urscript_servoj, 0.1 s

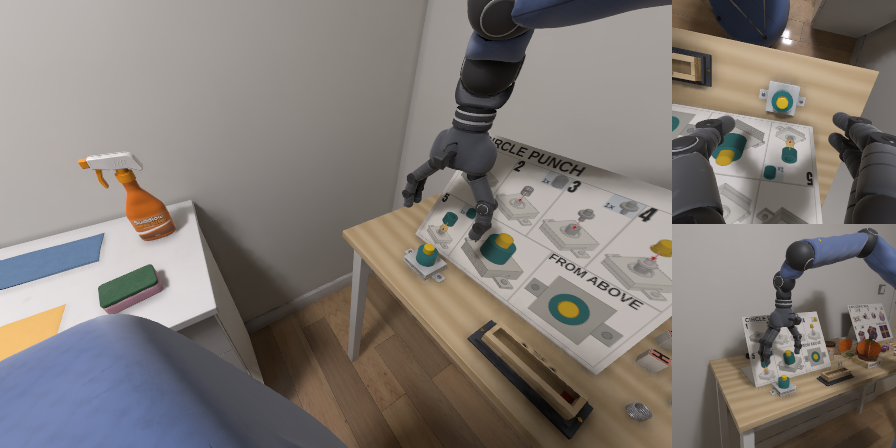R joints 129 -1 -99 104 -70 35 111, 554 240 974, 0 0 -100, 5 100 0, 128, tips 0 -77 177, 15 74 178, -15 74 178. Torso joints 459. Base. Camera 111 64 1286, 50 59 -63, 76 -65 0
servoj([2.2517, -0.0093, -1.7317, 1.8143, -1.2205, 0.6164, 1.9307])
rq_move(40)
set_thumb([0.000, -0.077, 0.177])
set_index([0.015, 0.074, 0.178])
set_middle([-0.015, 0.074, 0.178])
set_torso([0.459])
set_base([0.000, 0.000, 0.0000])

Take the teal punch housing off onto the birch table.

servoj([2.2361, -0.0091, -1.7265, 1.8455, -1.2190, 0.5884, 1.9761])
rq_move(67)
set_thumb([0.000, -0.071, 0.177])
set_index([0.015, 0.062, 0.178])
set_middle([-0.015, 0.062, 0.178])
set_base([0.000, 0.000, 0.0007])
